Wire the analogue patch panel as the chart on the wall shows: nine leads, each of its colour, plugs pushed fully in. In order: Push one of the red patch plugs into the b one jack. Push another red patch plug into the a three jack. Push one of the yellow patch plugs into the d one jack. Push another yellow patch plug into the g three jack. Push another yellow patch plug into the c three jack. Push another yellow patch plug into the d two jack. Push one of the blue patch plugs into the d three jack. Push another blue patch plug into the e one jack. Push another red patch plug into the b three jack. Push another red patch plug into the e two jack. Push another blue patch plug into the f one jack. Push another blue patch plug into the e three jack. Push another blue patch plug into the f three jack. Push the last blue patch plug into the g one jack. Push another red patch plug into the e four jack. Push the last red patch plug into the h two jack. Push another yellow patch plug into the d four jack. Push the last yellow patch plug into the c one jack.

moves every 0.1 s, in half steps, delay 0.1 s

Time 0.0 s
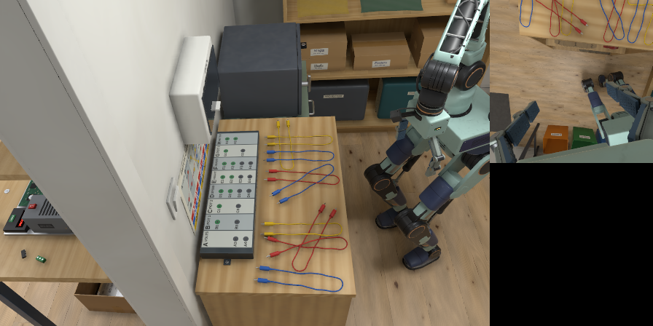C549 R600733446500600501469500595138e644638517

hold
B501501499
B503505495
B506511489
B508516484
B511521479
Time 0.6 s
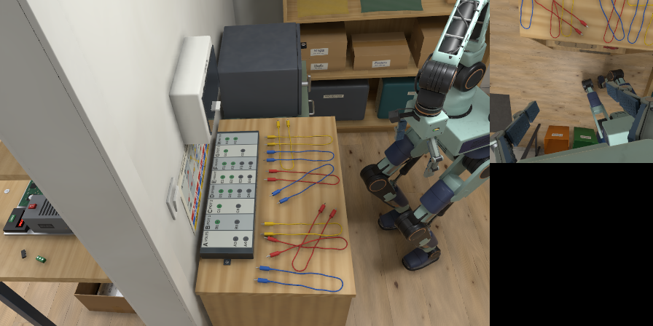C549 R596733443500600500472500596138e643638513

B514525474
B516528471
B518531468
B519534466
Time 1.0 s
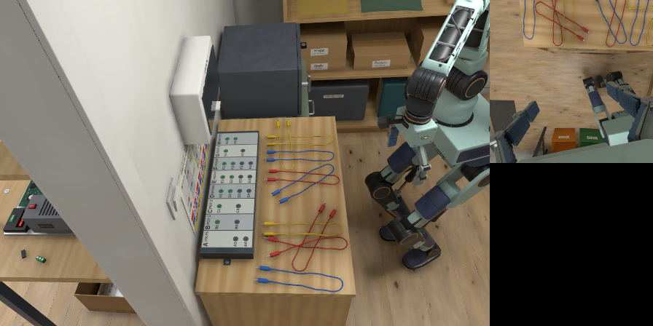C549 R588733437500600500479500598138e638638502

B520535464
B520535463
B520535463
B520535464
